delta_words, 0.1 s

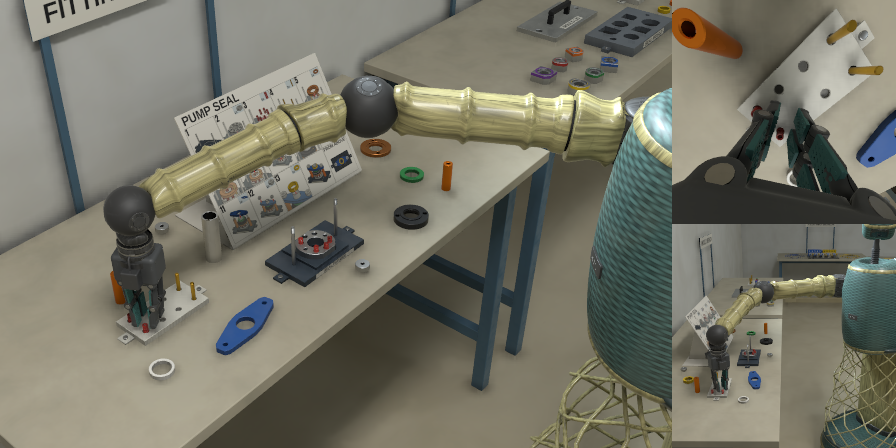R -352 1070 1208, 0 100 0, 98 0 -17, 21. Base. Camera 1112, 0 58 81, 100 0 0

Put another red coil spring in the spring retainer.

R right 1 down 5 tipaway 0 B500500500
